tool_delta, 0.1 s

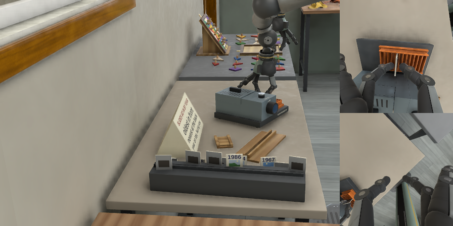R 486 511 2256, 0 100 0, 83 0 56, 27, tips 0 -23 145, 23 99 132, 0 21 147, -23 103 129. L 355 621 1914, -6 100 5, 75 8 -66, 11, tips 0 16 145, 23 -104 128, 0 -13 146, -23 -103 128. Base. Camera 702, -2 34 94, 100 6 0

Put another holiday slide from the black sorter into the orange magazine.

R500500500500500500501t500500500i500503498m500500500r500500500 L500499494500500500499t500500500i500500500m500501500r500500500 B500500500
